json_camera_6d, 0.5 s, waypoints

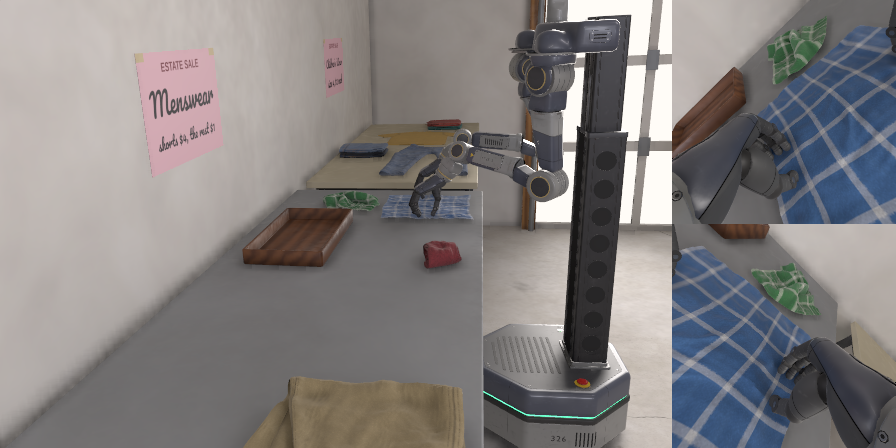R 346 -108 2239, 3 95 30, -99 -2 14, 32, tips 15 24 124, 21 70 125, 4 71 125, -12 67 122, -27 70 109. L 302 -40 2028, 3 95 31, 97 5 -24, 30, tips 15 -25 124, 21 -69 125, 4 -71 125, -13 -67 122, -28 -69 110. Base. Camera 1357, -5 -95 -30
{"right": {"position": [0.346, -0.108, 2.239], "rotation": [-0.140, 0.301, -0.943, -0.990, -0.018, 0.141], "gripper": 0.032, "thumb": [0.015, 0.024, 0.124], "index": [0.021, 0.070, 0.125], "middle": [0.004, 0.071, 0.125], "ring": [-0.012, 0.067, 0.122], "little": [-0.027, 0.070, 0.109]}, "left": {"position": [0.302, -0.040, 2.028], "rotation": [0.247, -0.303, 0.920, 0.969, 0.048, -0.244], "gripper": 0.030, "thumb": [0.015, -0.025, 0.124], "index": [0.021, -0.069, 0.125], "middle": [0.004, -0.071, 0.125], "ring": [-0.013, -0.067, 0.122], "little": [-0.028, -0.069, 0.110]}, "base": [0.000, 0.000, 0.000]}

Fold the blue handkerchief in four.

{"right": {"position": [0.346, -0.105, 2.240], "rotation": [-0.142, 0.302, -0.943, -0.990, -0.021, 0.143], "gripper": 0.023, "thumb": [0.015, 0.025, 0.124], "index": [0.021, 0.069, 0.125], "middle": [0.004, 0.068, 0.125], "ring": [-0.012, 0.068, 0.122], "little": [-0.027, 0.071, 0.109]}, "left": {"position": [0.301, -0.038, 2.029], "rotation": [0.246, -0.302, 0.921, 0.969, 0.048, -0.243], "gripper": 0.014, "thumb": [0.016, -0.034, 0.123], "index": [0.021, -0.063, 0.125], "middle": [0.004, -0.066, 0.124], "ring": [-0.013, -0.064, 0.122], "little": [-0.028, -0.064, 0.109]}, "base": [0.000, 0.000, 0.000]}
